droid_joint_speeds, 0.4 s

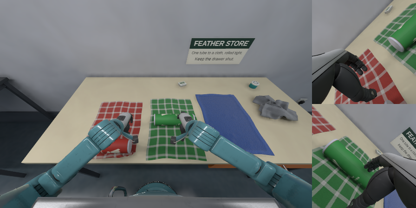R joints 27 32 -52 134 -1 -96 58, 404 -128 890, 11 0 -99, 99 0 11, 96, tips 15 -12 123, 21 106 124, 5 107 125. L joints 19 27 -41 135 -2 -95 48, 405 138 893, 11 0 -99, -99 0 -11, 49, tips 15 -14 124, 21 -79 125, 4 -79 125. Torso joints 319. Base. Head 0 49. Camera 142 0 1372, 66 0 -75, 0 -100 0

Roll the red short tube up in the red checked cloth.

[0.00, -0.01, 0.00, 0.00, 0.00, 0.00, 0.00, 0.00, 0.000, 0.000, 0.000, 0.000, 0.000, 0.000, 0.000, 0.000, 0.000, 0.00, 0.01, 0.01, 0.00, 0.01, 0.01, 0.00, 0.48, 0.000, 0.000, 0.000, 0.000, 0.000, 0.000, 0.000, 0.000, 0.000, 0.000, 0.000, -0.205, 0.000, 0.00, 0.00]
